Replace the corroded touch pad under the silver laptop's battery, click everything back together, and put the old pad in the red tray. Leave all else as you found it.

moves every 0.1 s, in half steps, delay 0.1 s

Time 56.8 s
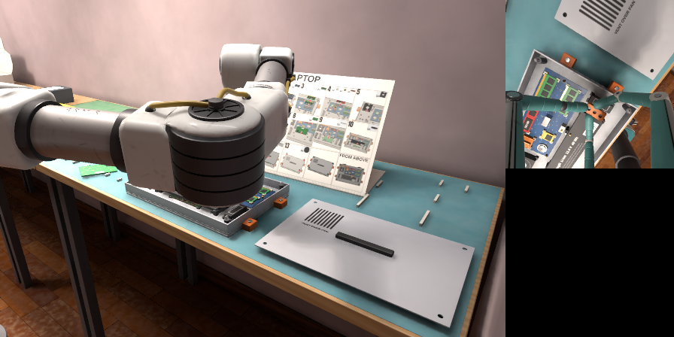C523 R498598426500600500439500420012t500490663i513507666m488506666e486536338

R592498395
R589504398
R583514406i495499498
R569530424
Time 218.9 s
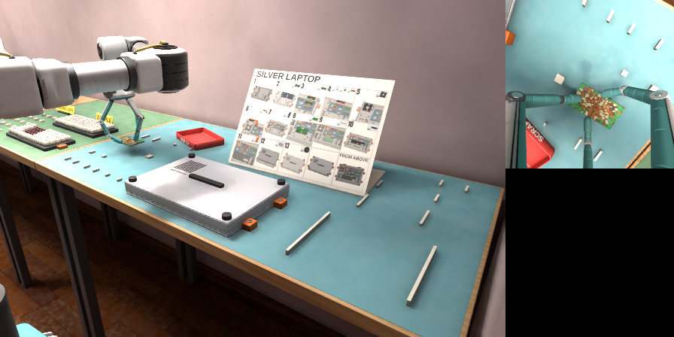C523 R403597536509599492422512561047t500475682i530513684m470513684e448530469

R604478543500518500500
R616488548500522500500
R622494548501524498500
R625496550501524498500
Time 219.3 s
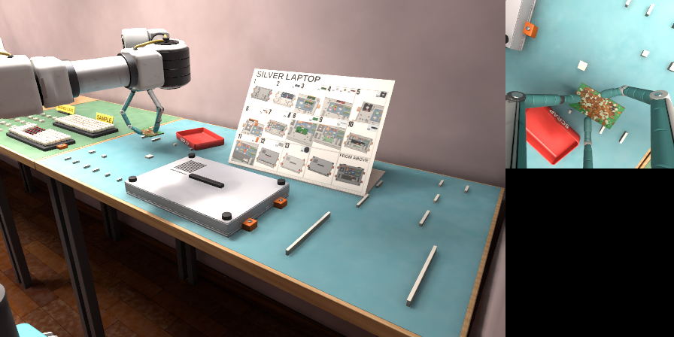C523 R421594543508599491429512570047t500475682i530513684m470513684e449528468

R623498550501524498500
R618500548501522498500
R607502544501520498500
R585508533501516498500
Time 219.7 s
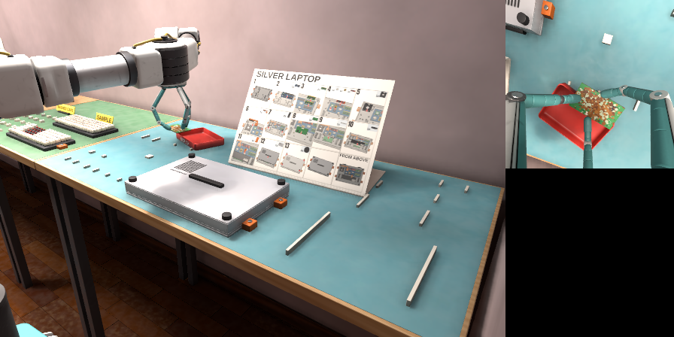C523 R443594552507599490440512579047t500475682i530513684m470513684e446527471

R560512524501512498500
R532514512
R512512505
hold
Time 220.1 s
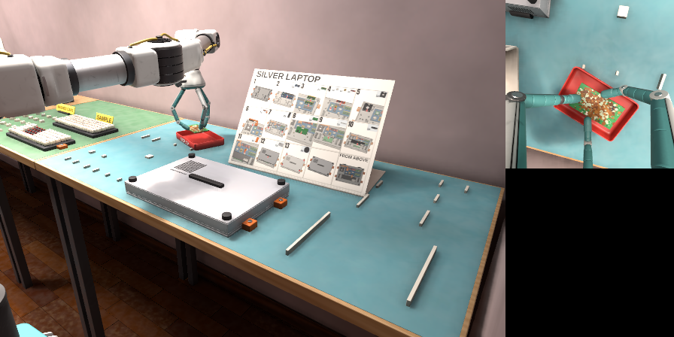C523 R453596556506599490445512583047t500475682i530513684m470513684e444528474

hold
hold
R496498499
hold
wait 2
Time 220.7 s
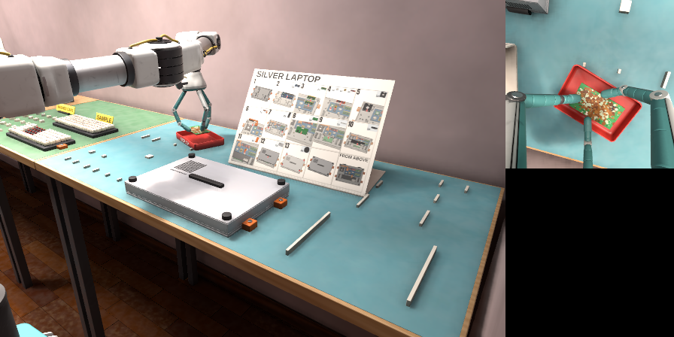C523 R453597556507599490446512583047t500475682i530513684m470513684e444529474

hold
R495498497
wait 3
R499498504
R503504510
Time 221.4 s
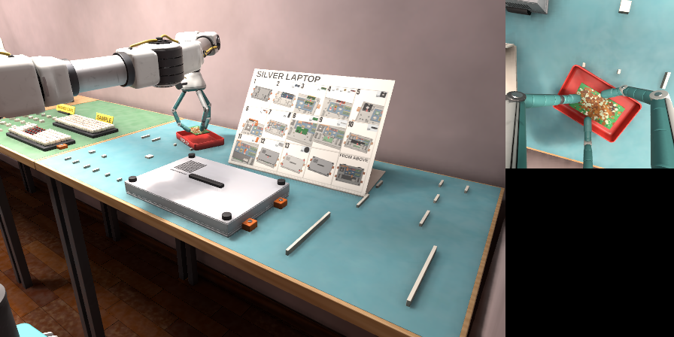C523 R453597556507599490445512583047t500475682i530513684m470513684e444529474

R504512515500502500500
R506522515
R503530512
R502534506
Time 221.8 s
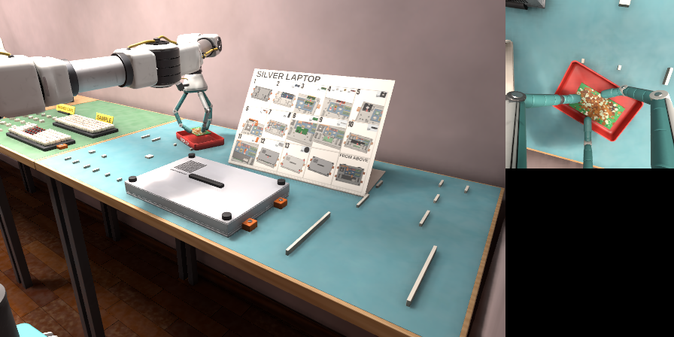C523 R454600559506599490446512583047t500475682i530513684m470513684e441530477

R499532502
R498526501
R496518499
R496510499
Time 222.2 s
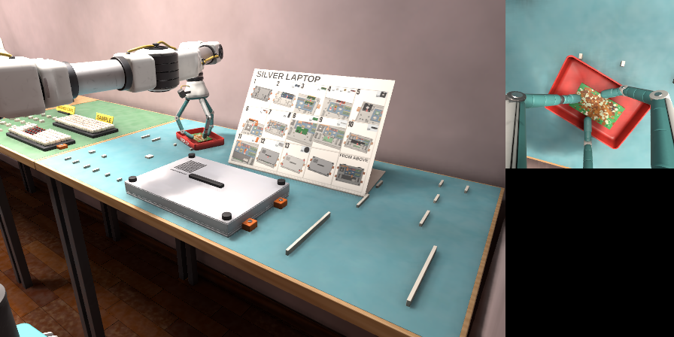C523 R455606560506599490446512583047t500475682i530513684m470512684e440533477

hold
R499504498
hold
hold
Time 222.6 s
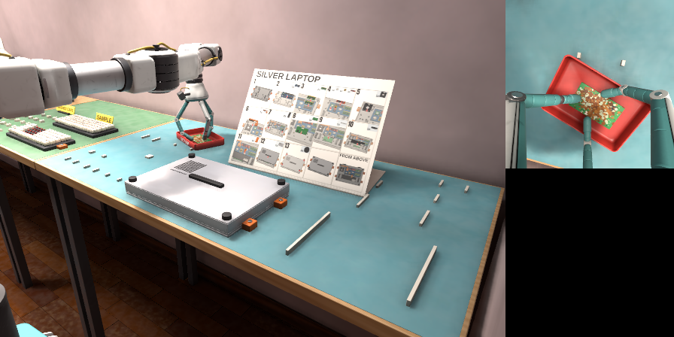C523 R454606560507599491446512583047t500475682i531512684m470511684e441533477

R497498497
R497494497t500497502i490500499m508500500
R497486497t500491506i497504503m501504504
R498476499t500487508i503507506m497507506
R498462499i504506505m496507505
